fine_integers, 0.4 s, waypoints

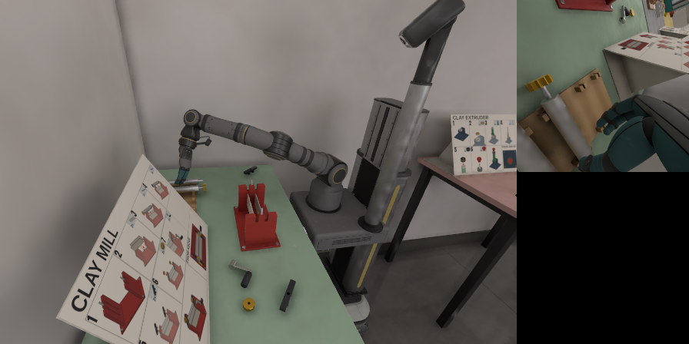R 636 -47 81, 41 -19 -89, 1 98 -20, 42, tips 12 12 105, 18 66 105, 3 66 106. Base. Camera 522 751 536, -20 -85 -48, -98 20 5
63562,-4750,8107,-501,27024,-2764,4157,1233,1217,10487,1820,6637,10520,298,6632,10554,0,0,0

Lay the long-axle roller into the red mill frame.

63468,-4509,3055,-518,27025,-2747,4160,1245,1196,10487,1816,6642,10517,302,6637,10550,12,2,0
